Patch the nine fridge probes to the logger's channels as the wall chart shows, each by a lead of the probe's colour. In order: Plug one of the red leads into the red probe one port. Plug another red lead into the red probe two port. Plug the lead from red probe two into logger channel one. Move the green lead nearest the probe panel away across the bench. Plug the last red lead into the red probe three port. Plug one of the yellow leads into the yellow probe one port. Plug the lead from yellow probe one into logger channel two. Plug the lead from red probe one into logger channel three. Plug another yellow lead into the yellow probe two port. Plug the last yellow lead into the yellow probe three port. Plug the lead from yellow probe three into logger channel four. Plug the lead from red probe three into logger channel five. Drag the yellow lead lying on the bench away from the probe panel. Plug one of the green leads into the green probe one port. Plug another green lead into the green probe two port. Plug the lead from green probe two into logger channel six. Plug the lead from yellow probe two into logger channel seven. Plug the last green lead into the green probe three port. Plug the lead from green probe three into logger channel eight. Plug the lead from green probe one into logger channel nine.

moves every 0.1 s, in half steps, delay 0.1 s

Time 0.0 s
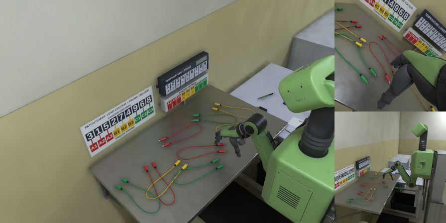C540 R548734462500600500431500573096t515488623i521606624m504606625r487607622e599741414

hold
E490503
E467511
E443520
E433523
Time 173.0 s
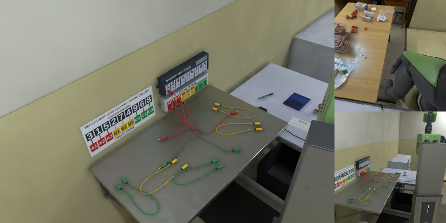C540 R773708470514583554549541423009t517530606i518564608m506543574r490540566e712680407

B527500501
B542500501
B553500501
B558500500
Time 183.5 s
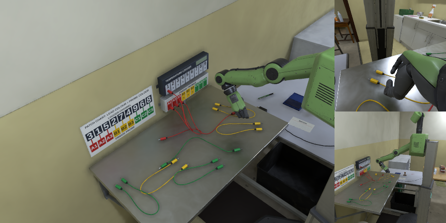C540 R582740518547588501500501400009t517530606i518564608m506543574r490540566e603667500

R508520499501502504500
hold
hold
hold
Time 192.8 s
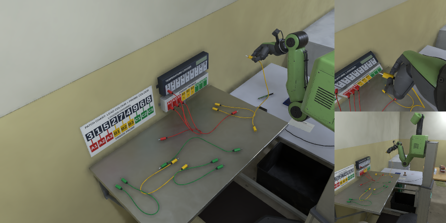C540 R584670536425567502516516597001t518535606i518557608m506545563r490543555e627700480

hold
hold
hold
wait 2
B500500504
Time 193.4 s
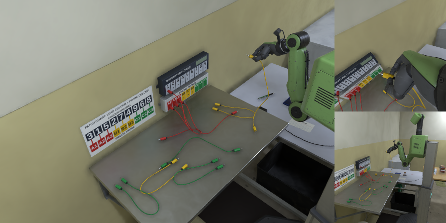C540 R584669536425566502517516597001t518535606i518557608m506545563r490543555e628700480

B500500514
B500500529
R496500499 B500500543
B500500556
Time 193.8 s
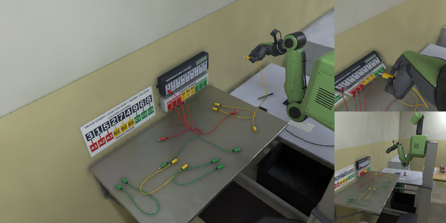C540 R576669532425566496510516598001t518535606i518557608m506545563r490543555e623700479

B500500565
B500500572
R499500497500500500500 B500500575
B500500575
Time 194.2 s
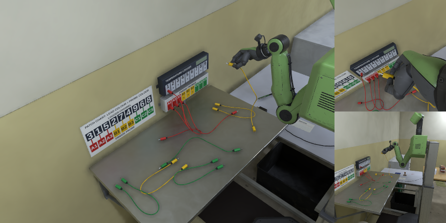C540 R553670519427566481489517598001t518535606i518557608m506545563r490543555e610700477

B500500572
B500500566
B500500557
R502500501 B500500544
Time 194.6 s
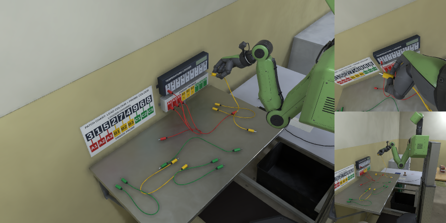C540 R535670502432566467470517594001t518535606i518557608m506545563r490543555e599700472

B500500530
B500500515
R503498502
hold
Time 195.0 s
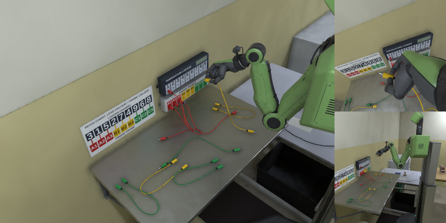C540 R530670497434566464465516592001t518535606i518557608m506545563r490543555e596700470

hold
hold
R498500499
hold
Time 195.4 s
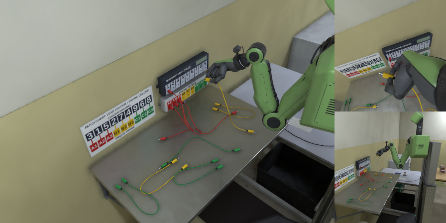C540 R530669497434566464466516592001t518535606i518557608m506545563r490543555e596700470

hold
hold
hold
hold
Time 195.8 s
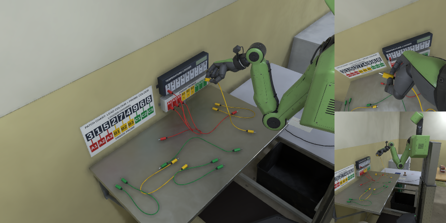C540 R530669497434566464466516592001t518535606i518557608m506545563r490543555e596700470

hold
hold
hold
hold
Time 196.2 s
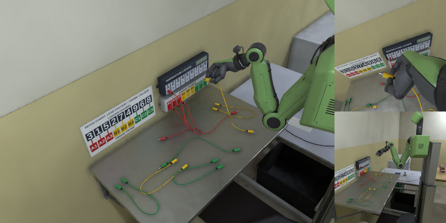C540 R530669497434566464466516592001t518535606i518557608m506545563r490543555e596700470

hold
hold
R496508512494508498500
R492520527485518496500
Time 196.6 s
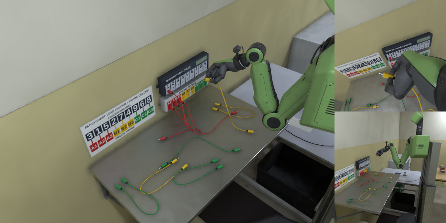C540 R530670498434566464467518593001t518535606i518557608m506545563r490543555e596700471

R491532544477530494500
R489540558471538492500
R492546568469544493500
R492550573469548493500t502512494i502489494
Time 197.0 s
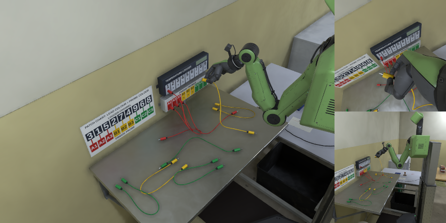C540 R527678509428563469493537592001t518535606i518557608m506545563r490543555e599700479

R493556576471550492500t502514492i503486492
R493562579473550492500t503517490i504484490
R489576578475548490500t503519489i504483489
R484590574478544490500t503521487i504481487
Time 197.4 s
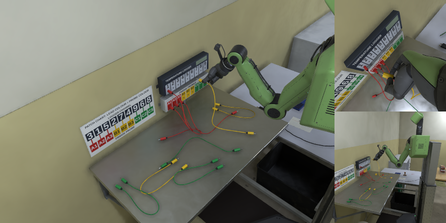C540 R525691525424562482526555579001t518535606i518557608m506545563r490543555e602699488

R481602565479536488500t503523485i505479485
R480608551482528488500
R482614539482522488500
R482616532484520487500
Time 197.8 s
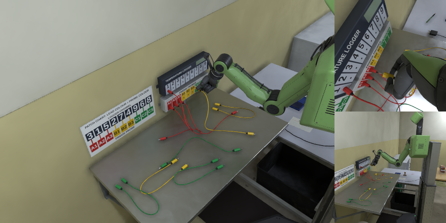C540 R521714536426567489547562562001t518535606i518557608m506545563r490543555e602698491

R482614532486516489500
R481602533490512490500
R476570537495508493500
R470536537
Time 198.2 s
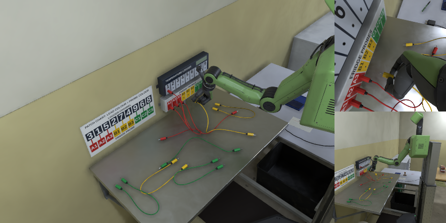C540 R516735543430571491557563552001t518536606i518557608m506545563r490543555e597694494

R471514533
R479506527
R490500515
R498498506t502519488i504482487m500500499r500501500
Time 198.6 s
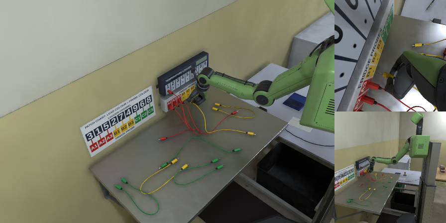C540 R511737549430571491558563552001t518536606i518557608m506545563r490543555e592689498

Rt502515492i503485491m500500498r500501499
Rt501510495i502489494
Rm501500500
Rm500500501r500500501
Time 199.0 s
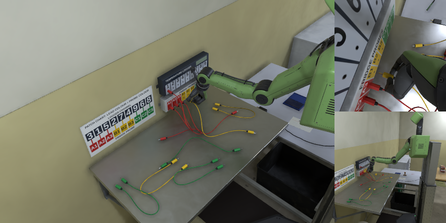C540 R511737549430571491558563552001t518535606i518557608m507545561r490544554e592689498

hold
R500500500
R493502505
R488502508498500499500
R488502508
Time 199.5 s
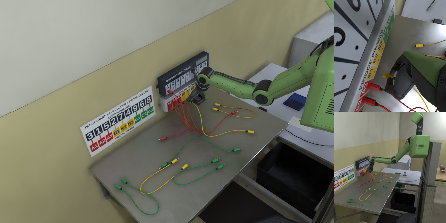C540 R511737550430571491557563552001t518535606i518557608m506545562r490544556e590687499

R492500507
R495500506
R496500505
R496498505
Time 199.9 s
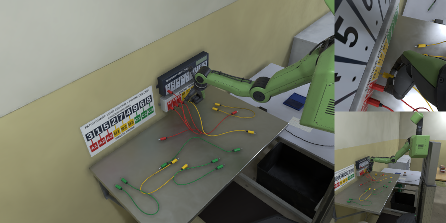C540 R509738551431571491558563552001t518535606i518557608m506545562r490544556e588686500

R496498505t502512494i503488493m500500501r500499500
Rt502514492i503486491
Rt503516491i502483489
Rt503519489i500482487
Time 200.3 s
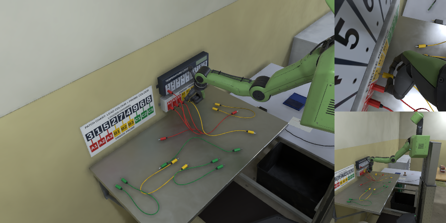C540 R509738552431572491558563552001t517535606i521557608m506545563r490543556e588685500

Rt504521487i503480486
Rt504523485i504479484
Rt504519489i504482488m500500499
R499500502t503514492i503486491m500500498r500501499
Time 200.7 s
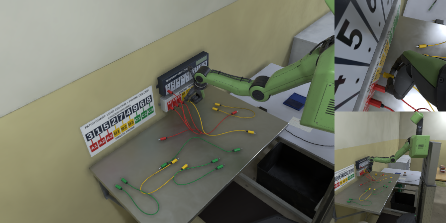C540 R509738552431571491558563552001t517535606i519557608m506545563r490543556e588685500

R495500506t503510495i502490494
R490498510t503512494i503489494m501500500
R487496513t503514492i503487492m500500501
R484496513t503517490i502484489r500499501
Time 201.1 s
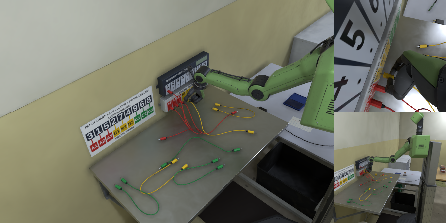C540 R508738552431572491558563552001t518535606i522558609m507545561r490544555e586683501

R484494513t503518489i500481486
R486498512t505520488i504480486
R486498514t506522486i505479485
R486496514
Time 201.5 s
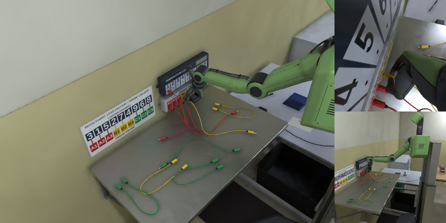C540 R507737553431572491558563551001t516536605i519558608m506545562r490543556e585681502

hold
R488500508
hold
hold
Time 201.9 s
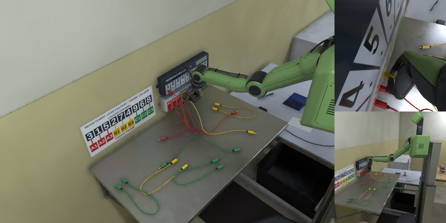C540 R506737554431572491558563551001t516536605i518558607m506545562r490543556e584680502

R495500503
R501500498
R504500498
R503500497t504517490i504483489
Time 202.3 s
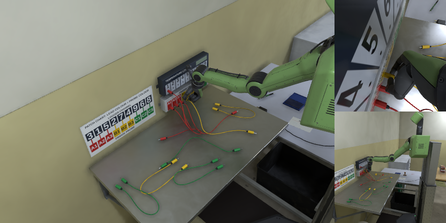C540 R506737554430571491558563552001t517536606i518557608m506545562r490543556e585682502

R503500497t501506497i501494497
R503500497t499499500i500501500
Rt499498500i500502500
Rt500497500i500503500
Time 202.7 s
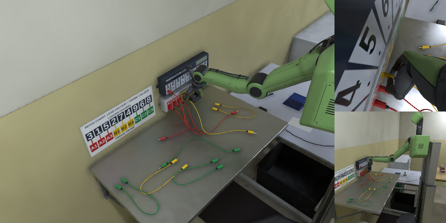C540 R507737554431571491558563552003t517534606i518559608m506545562r490543556e586682502

Rt500496501i500503499
Ri499503500
Rt500499500i500503500m500499502r500499502
Rm500498506r500499505
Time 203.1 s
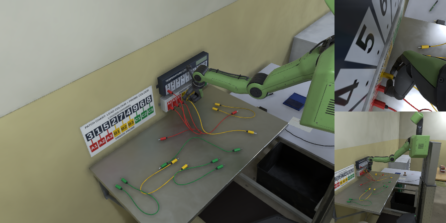C540 R507737553431571491558563552009t517530607i518563608m506545562r490543556e586682501

Ri500501500m500498507r500497506
Rt501500500m500499507r500498506
Rm500500506r500499505
hold
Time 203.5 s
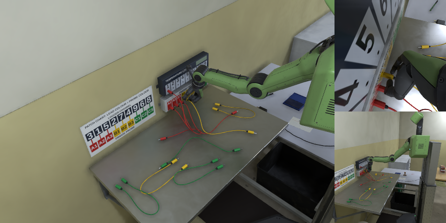C540 R507737553431571491558563552008t517530606i518564608m506543570r490540563e586682501

R502498501t500499500r500500502
R508492499m500500501
R518486499501502498500
R527480496
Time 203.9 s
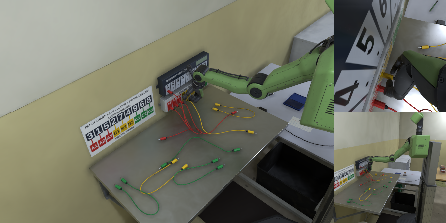C540 R508736553431572491558563552009t518530606i518564608m506543573r490540565e588684501

R533478491503502500500
R550480489507500501500
R569482494515500504500
R582484522527496511500
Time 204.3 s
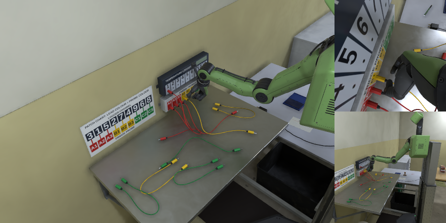C540 R517732552431572495559561554009t518529606i518564608m506543574r490540566e598693499

R586486549540490517500
R580478559547484518500
R571470552549480519500
R559460535547478518500
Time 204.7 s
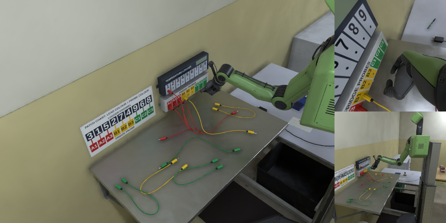C540 R534727562423563508547548574009t518529606i518564608m506543574r490540566e623700500

R552452519546474516500
R543446501546470516500
R536444488543466514500
R529444470540464514500
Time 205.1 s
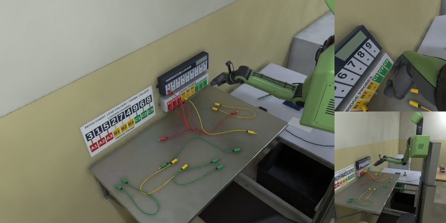C540 R544717565414550511526524594009t518529606i518564608m506543574r490540566e646699503

R524442455537460514500
R520444437536458513500
R517446424531456512500
R517450411528454513500
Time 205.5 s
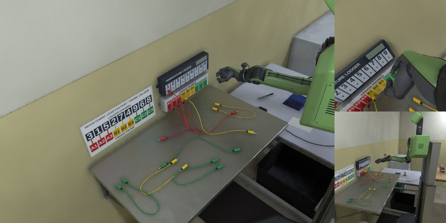C540 R548704554409541497496499600009t518529606i518564608m506543574r490540566e664692505

R518452404524452512500
R518458404520456511500
R519464410514460511500
R515474427509468508500
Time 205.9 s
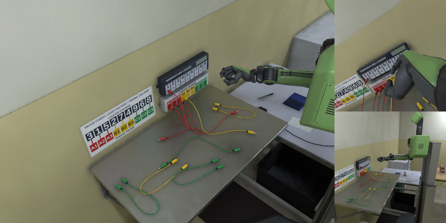C540 R552694533410536474465481592009t518529606i518564608m506543574r490540566e676683508

R512482450506478505500
R507492475503488503500
R502498491
R500500500
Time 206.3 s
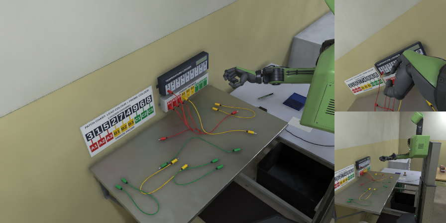C540 R554691523414534463454476585009t518529606i518564608m506543574r490540566e679680510

hold
hold
hold
B500500505
B500500519
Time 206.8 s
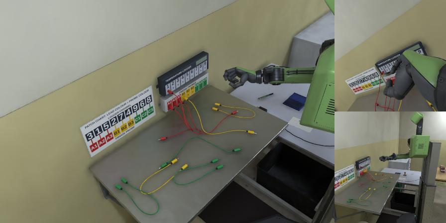C540 R554691523414534463454476585009t518529606i518564608m506543574r490540566e679680510

B500500536
B500500546
B500500542
B500500527
